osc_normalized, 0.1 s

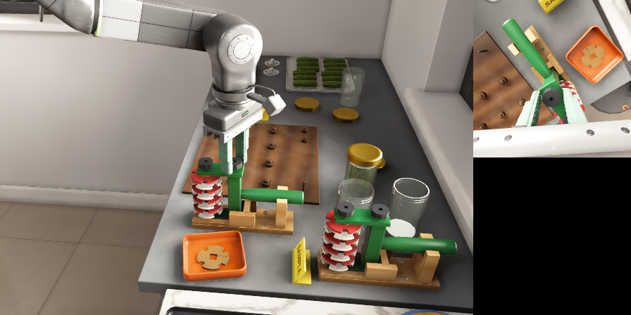R 555 -366 147, -1 0 -100, -100 1 1, 33. Base. Camera 28 -770 596, 67 50 -55, 60 -80 -1

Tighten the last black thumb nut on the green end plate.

[-0.001, -0.003, 0.000, -0.002, 0.001, 0.315, 0.39, 0.000, 0.000, 0.000]
